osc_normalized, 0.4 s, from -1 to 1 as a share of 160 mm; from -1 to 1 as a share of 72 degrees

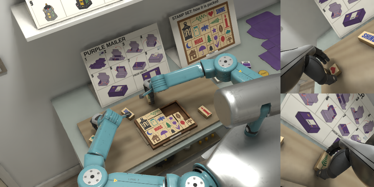R 642 -14 52, 0 0 -100, 94 -34 0, 59, tips 15 10 125, 21 83 125, 4 84 125. L 600 282 71, -1 0 -100, -99 -17 0, 50, tips 15 -14 124, 21 -79 125, 4 -79 125. Base. Camera -127 547 1182, 55 -36 -76, -60 -80 -5

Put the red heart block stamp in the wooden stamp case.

[-0.087, -0.021, 0.239, 0.000, -0.002, 0.144, 0.08, 0.000, 0.000, 0.000, 0.000, 0.000, 0.000, 0.000, 0.000, 0.000, 0.000, 0.000, 0.000, 0.000, 0.000, 0.000, -0.06, 0.000, 0.000, 0.000, 0.000, 0.000, 0.000, 0.000, 0.000, 0.000, 0.000, 0.000, 0.000]
